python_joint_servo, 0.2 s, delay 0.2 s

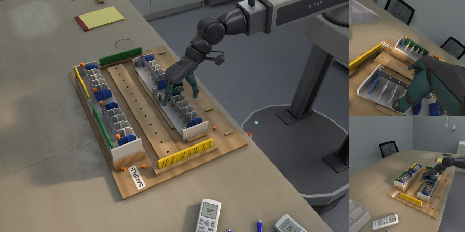R joints 7 81 36 13 -43 -7, 677 -30 102, 5 14 -99, 100 -7 4, 59, tips 15 -6 122, 15 100 120, 6 36 87, -8 31 78, -18 32 71. Torso joints 621. Base. Camera 1009 598 774, -31 -62 -73, -89 46 -1
arm.servo_j([0.131, 1.420, 0.036, 0.231, -0.748, -0.128])
arm.gripper.move(0.059)
arm.move_thumb(0.015, -0.006, 0.122)
arm.move_index(0.015, 0.100, 0.120)
arm.move_middle(0.006, 0.036, 0.087)
arm.move_ring(-0.008, 0.031, 0.078)
arm.move_little(-0.018, 0.032, 0.071)
torso.move(0.621)
base.move(0.000, 0.000, 0.000)

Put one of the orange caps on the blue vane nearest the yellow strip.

arm.servo_j([-0.064, 1.439, 0.005, -0.330, -0.854, 0.710])
arm.gripper.move(0.035)
arm.move_thumb(0.015, 0.012, 0.122)
arm.move_index(0.015, 0.084, 0.123)
arm.move_ring(-0.009, 0.031, 0.078)
arm.move_little(-0.018, 0.033, 0.071)
